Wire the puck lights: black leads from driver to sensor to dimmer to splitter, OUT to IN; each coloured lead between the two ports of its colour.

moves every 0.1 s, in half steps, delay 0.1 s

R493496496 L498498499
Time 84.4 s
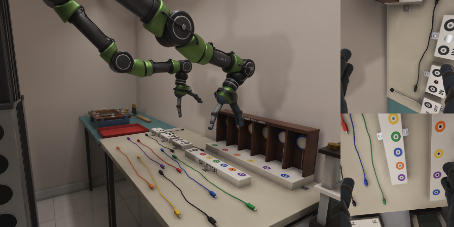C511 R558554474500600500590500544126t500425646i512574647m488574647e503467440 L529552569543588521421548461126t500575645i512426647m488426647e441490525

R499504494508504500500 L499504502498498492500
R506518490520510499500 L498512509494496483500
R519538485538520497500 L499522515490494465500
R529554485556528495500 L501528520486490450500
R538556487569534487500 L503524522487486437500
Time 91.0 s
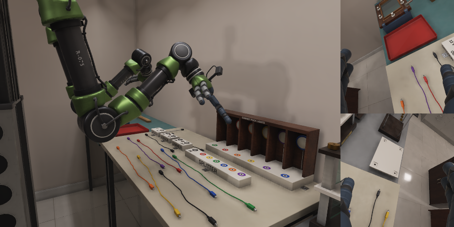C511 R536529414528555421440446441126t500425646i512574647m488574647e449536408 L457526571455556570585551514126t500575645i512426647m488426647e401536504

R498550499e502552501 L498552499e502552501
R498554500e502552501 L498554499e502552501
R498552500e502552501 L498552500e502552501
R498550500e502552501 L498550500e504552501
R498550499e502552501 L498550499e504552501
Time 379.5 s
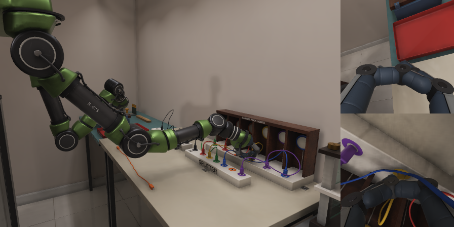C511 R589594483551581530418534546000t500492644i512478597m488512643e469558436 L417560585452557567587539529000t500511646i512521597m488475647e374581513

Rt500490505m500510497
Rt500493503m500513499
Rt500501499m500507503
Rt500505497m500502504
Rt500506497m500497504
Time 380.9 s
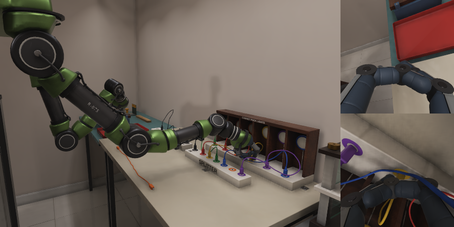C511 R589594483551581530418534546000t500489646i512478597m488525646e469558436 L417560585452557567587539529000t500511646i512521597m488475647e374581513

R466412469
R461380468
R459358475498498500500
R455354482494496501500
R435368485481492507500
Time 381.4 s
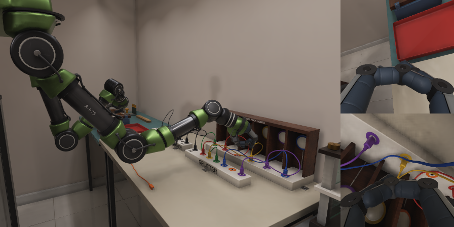C511 R583576478551581530418534546000t500489645i512478597m488525646e465562433 L417560585452557567587539529000t500511646i512521597m488475647e374581513

R412392484467486510500
R389428484456480515500
R376458483448478517500
R372482482445476518500
R374496481443474518500
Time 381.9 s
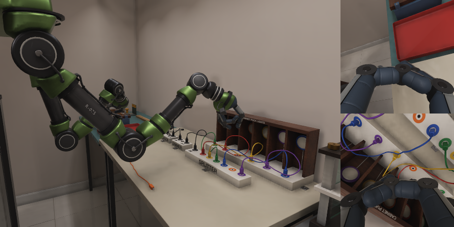C511 R564555474543589516412537529000t500489645i512478597m488525646e463562436 L417560585452557567587539529000t500511646i512521597m488475647e374581513

R376508483441472521500
R381514484442470522500
R383520483440470523500
R385524483442468522500
R387528482441468521500
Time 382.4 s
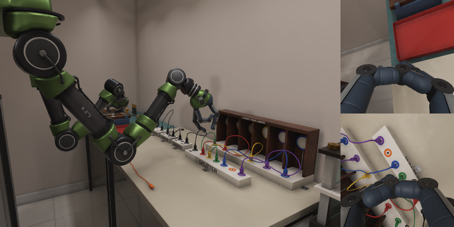C511 R538556470530594484405530495000t500489645i512478597m488525646e454567439 L417560585452557567587539529000t500511646i512521597m488475647e374581513

R387532482442466522500
R387534482444466522500
R387534482444466524500
R386534480446466523500
R384536479448464523500
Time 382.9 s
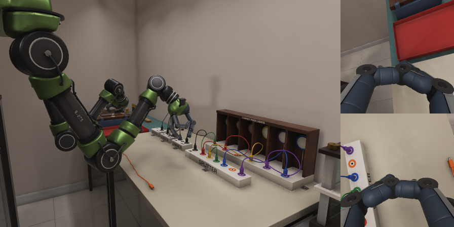C511 R514563465525584452407506463000t500489645i512478597m488525646e440574438 L417560585452557567587539529000t500511646i512521597m488475647e374581513

R381542477450464522500
R383550475452466522500
R389568474454468522500
R400586471458470521500
R425598471469476516500
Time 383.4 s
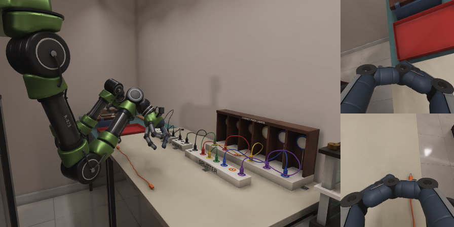C511 R490572460528566431421475444000t500489645i512478597m488525646e424580428 L416560585452557567587539529000t500511646i512521597m488475647e374581513

R450600473480486511500
R476588479
R490568486497498503500
R498542490
hold
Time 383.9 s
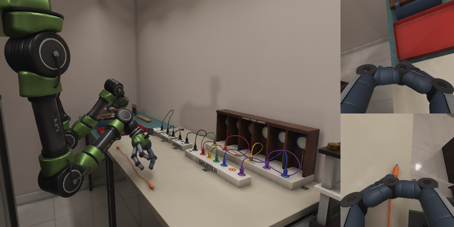C511 R480591455532557424430460441000t500489645i512478597m488525646e415583414 L417560585452557567587539529000t500511646i512521597m488475647e374581513

hold
hold
hold
R502502493
R507506486
R510512475
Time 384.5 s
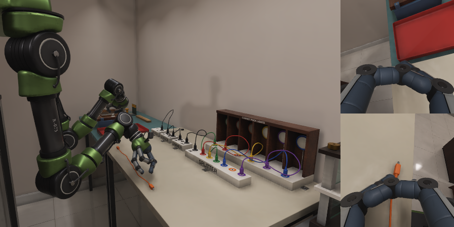C511 R480594454532557424430460441000t500489645i512478597m488525646e414583412 L417560586452557567587539529000t500511646i512521597m488475647e374581513

R513518468
R514524466501500498500
R514528466
R512530472
R509530479
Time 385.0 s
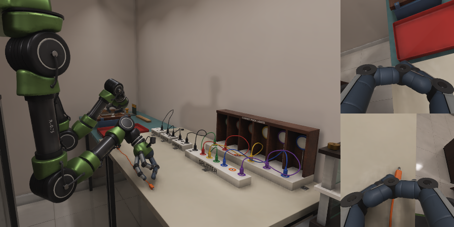C511 R483598449532557425430461441000t500489645i512478597m488525646e412583408 L417560585452557567587539529000t500511646i512521597m488475647e374581513

R505524488
R502518493
R499512496
hold
Rt500499501
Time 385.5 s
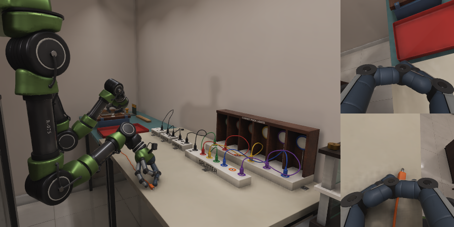C511 R484603446532557425430461440000t500490645i512478597m488525646e410583406 L417560585452557567587539529000t500511646i512521597m488475647e374581513

hold
Rt500496502
Rt500495503
Rt500497501m500486500
Rt500498500m500477491
Rm500477491
Rt500509496m500478489
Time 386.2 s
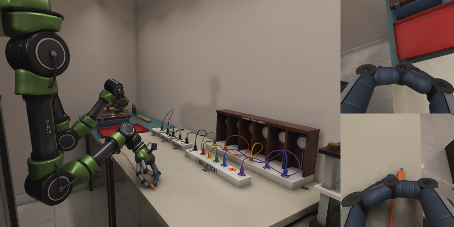C511 R484603446532557425430461440000t500490645i512478597m488512644e410583405 L416560585452557567587539529000t500511646i512521597m488475647e374581513

Rt500522488m500479488
hold
Rt500520489m500479488
Rt500517491m500476487
hold
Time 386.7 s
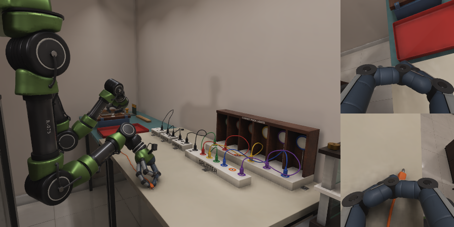C511 R484603446532557425430461440000t500494643i512478597m488513643e410583405 L417560585452557567587539529000t500511646i512521597m488475647e374581513

hold
R500474498
R504448499502502500500
R519418502515512494500
R534404504528524489500
R553408506539536482500
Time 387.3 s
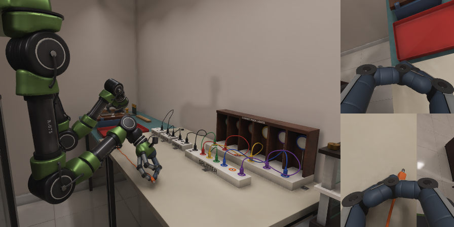C511 R486595446530560426427465441000t500494643i512478597m488513643e412583407 L417560585452557567587539529000t500511646i512521597m488475647e374581513

R565424507545542481500
R574444507546544478500
R576460508548544478500
R578474508550544476500
R576482508550544476500
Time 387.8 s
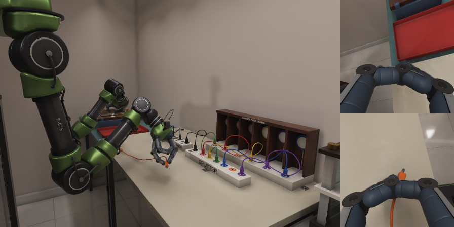C511 R500582449519579442409493460000t500494643i512478597m488513643e422582419 L417560586452557567587539529000t500511646i512521597m488475647e374581513

R576488508550542476500
R574490507552542475500
R574492507552542475500
R574492507551542473500
R574494507551540473500
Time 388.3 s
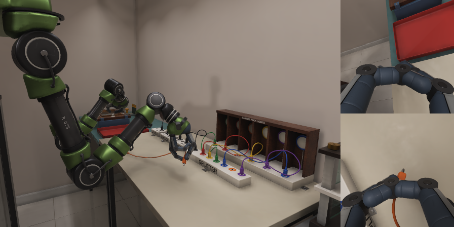C511 R516580451520593469402519494000t500494643i512478597m488513643e431580423 L417560585452557567587539529000t500511646i512521597m488475647e374581513

R574492507551540473500
R576494508553540473500
R578494508553540471500
R580496509553538471500
R585498510553536471500
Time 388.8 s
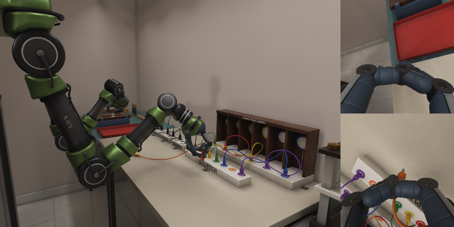C511 R535579454536593500413533536000t500494643i512478597m488513643e437578423 L417560585452557567587539529000t500511646i512521597m488475647e374581513

R590504515551536471500
R597510518549534472500
R596520522536524477500
R590528521523516484500
R569534522
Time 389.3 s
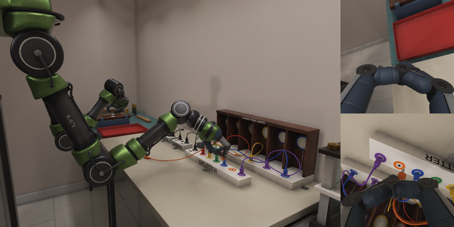C511 R554581458552584517429532562000t500494643i512478597m488513643e442577423 L417560585452557567587539529000t500511646i512521597m488475647e374581513

R550534519
R528524512
hold
hold
hold
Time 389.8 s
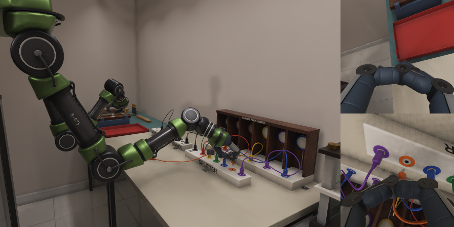C511 R563587461554582519431531565000t500494643i512478597m488513643e447574425 L417560585452557567587539529000t500511646i512521597m488475647e374581513

hold
R498504500502500500500
R496510501
R496516501
R496518501502500500500
R498518500
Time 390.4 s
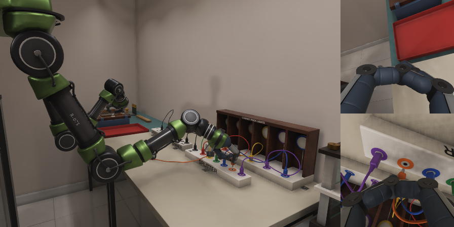C511 R562589462555582519431531565000t500494643i512478597m488513643e446575425 L417560585452557567587539529000t500511646i512521597m488475647e374581513

R498516499502500500500
R498516499
R498516499502496500500
R501516498500478500500
R503516495500464500500
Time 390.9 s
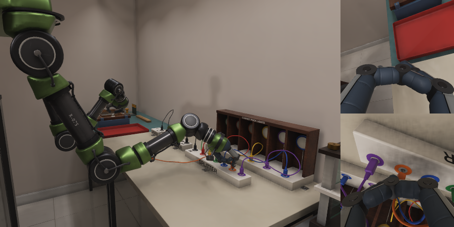C511 R562592462555581521430530565000t500494643i512478597m488513643e445575424 L417560585452557567587539529000t500511646i512521597m488475647e374581513

R501516498500484500500
R498516500500512500500
R498514500499506502500
R500514498499484502500
R500510498500494502500
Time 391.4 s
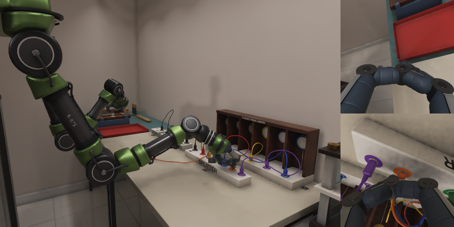C511 R563593462552581526424530558000t500494643i512478597m488513643e444576422 L416560586452557567587539529000t500511646i512521597m488475647e374581513

R496510501500520500500
R495508503500528500500
R497506503498520500500
R498506500
hold
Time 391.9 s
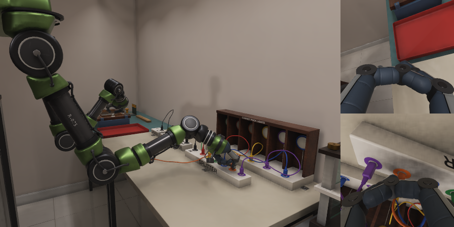C511 R562594462555581521431531565000t500494643i512478597m488513643e445575424 L417560585452557567587539529000t500511646i512521597m488475647e374581513

hold
R500512498
R500514498
R498516499
R498514499
R500506498
R500496498
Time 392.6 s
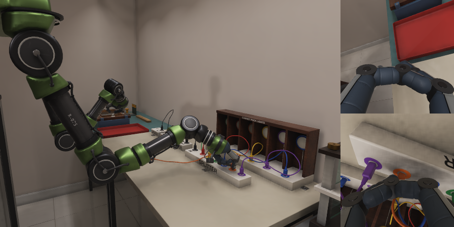C511 R562594462555581521431531565000t500493643i512478597m488513643e445575424 L416560585452557567587539529000t500511646i512521597m488475647e374581513

hold
R498496499
hold
hold
hold
hold
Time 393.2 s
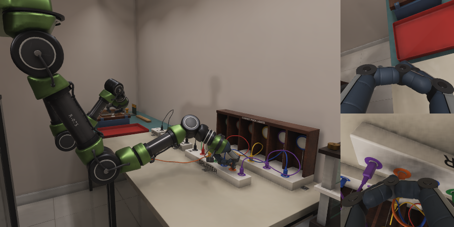C511 R562593462555581520431530565000t500494643i512478597m488513643e445575424 L417560585452557567587539529000t500511646i512521597m488475647e374581513

Rt500486504m500513499
Rt500477506m500510497
Rt500469506m500510497
Rt500487503m500513500
Rt500508499m500506504
Rt500526494m500501504
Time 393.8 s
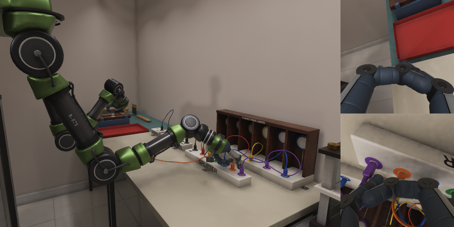C511 R562593462555581520431530565015t500469649i512478597m488524641e445575424 L417560585452557567587539529000t500511646i512521597m488475647e374581513

Rt500525494m500497504
Rt500516495
Rm500498502
hold
R498498500
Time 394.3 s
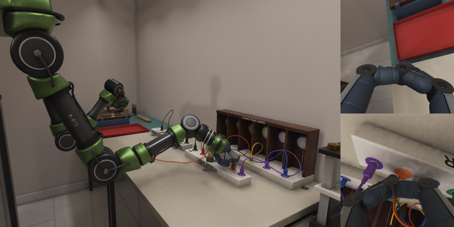C511 R562593461555581520431530565000t500493644i512478597m488525646e445575424 L417560585452557567587539529000t500511646i512521597m488475647e374581513

hold
hold
R479482491 L521504493498496500500
R460464479 L548512484496490499500
R430438468 L584520473490476500500
R410422460497498503500 L606524464488462501500
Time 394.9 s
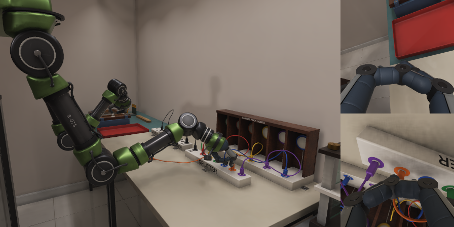C511 R559590460555581520431531565000t500495643i512478597m488525647e443576423 L421561584449558564586540532000t500511646i512521597m488475647e376580514

R409422463480490511500 L622524460488450501500
R422434466460482520500 L626526459492444502500
R437448470446474525500 L626526459500442502500
R446456472441470529500 L624528460507444502500
R452464471440468531500 L614526462511452502500
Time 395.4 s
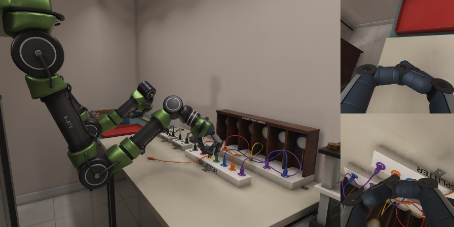C511 R542576452544589506421536550000t500496643i512478597m488525647e438578422 L447567575429560537568544559000t500511646i512521597m488475647e401571519

R457468467442468533500 L601524465512462499500
R461472466442466533500 L579520470510476500500
R463474466444464532500 L560516477
R465476465444462532500 L535508485
R465478465446460532500 L515504494
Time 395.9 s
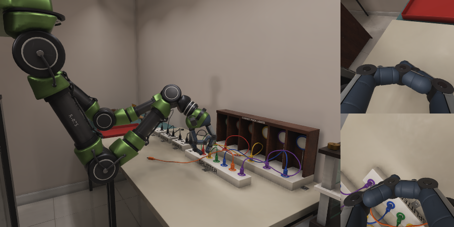C511 R533570444525594475405529513000t500496643i512478597m488525647e443576426 L466572569421556525552540575000t500511646i512521597m488475647e419558520

R467480465448458531500
R467482465448456531500
R466484463447456529500
R466484461449454529500
R465486459451452528500
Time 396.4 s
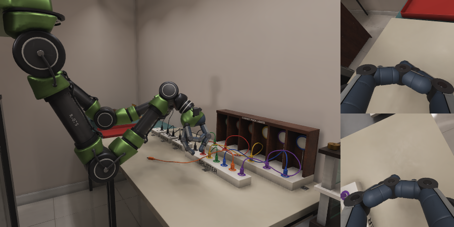C511 R526566436518583446403505476000t500496643i512478597m488525647e443576427 L467572568422557525553539575000t500511646i512521597m488475647e421556520

R464486455451452528500
R461484452453452528500
R459482450455452525500
R459482450460454522500
R461482448467462518500
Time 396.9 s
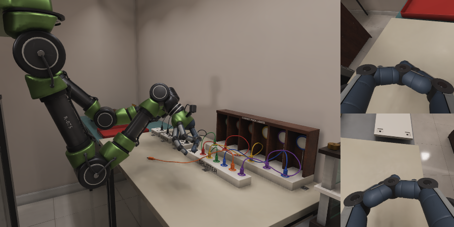C511 R519563426526565428419473447000t500496643i512478597m488525647e436579423 L467572568422557525553540575000t500511646i512521597m488475647e421556520

R463484451479474513500
R467484457
R476488471
R486494485498500500500
hold
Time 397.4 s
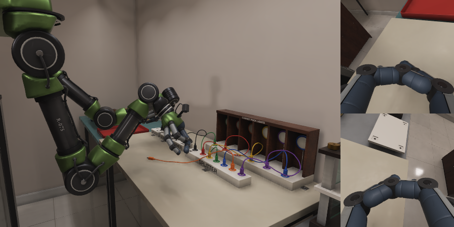C511 R512560417532558425430461440000t500496643i512478597m488525647e429581417 L467572568422557525553539575000t500511646i512521597m488475647e421556520

R498498499
hold
hold
B500497500
B500489500
B500476500
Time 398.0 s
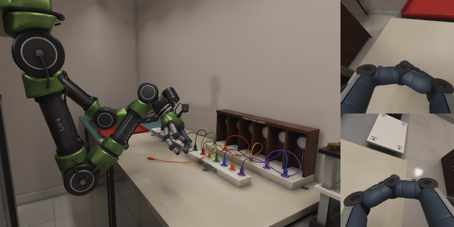C511 R512559416532557425430461440000t500496643i512478597m488525647e428581417 L467572568422557525553540575000t500511646i512521597m488475647e421556520

B500464501
B500453501
B500446501
B500441501
B500438501
